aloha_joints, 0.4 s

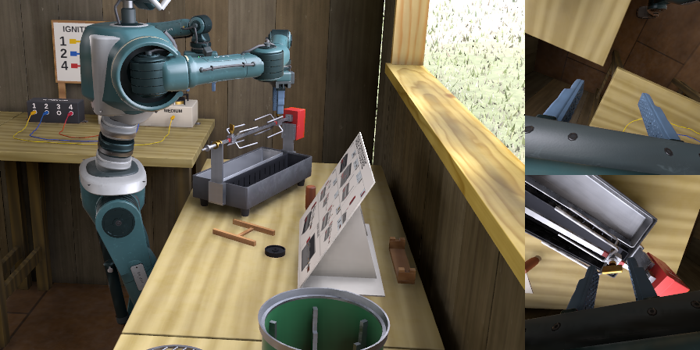R joints 93 -4 -86 65 -89 95 -107, 484 82 247, 0 0 -100, 8 100 0, 41. L joints 130 92 -117 130 -82 101 119, 303 370 264, 0 0 -100, -99 17 0, 76. Torso joints 490. Base. Camera -183 -1883 705, 29 91 -31, 96 -29 2
[2.272, 1.600, -2.044, 2.262, -1.438, 1.761, 2.082, 0.69, 1.618, -0.063, -1.504, 1.138, -1.555, 1.649, -1.864, 0.37, 0.490, 0.000, 0.000, 0.000]

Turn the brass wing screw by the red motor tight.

[2.272, 1.600, -2.044, 2.262, -1.438, 1.761, 2.082, 0.69, 1.618, -0.062, -1.503, 1.139, -1.556, 1.649, -2.769, 0.37, 0.490, 0.000, 0.000, 0.000]
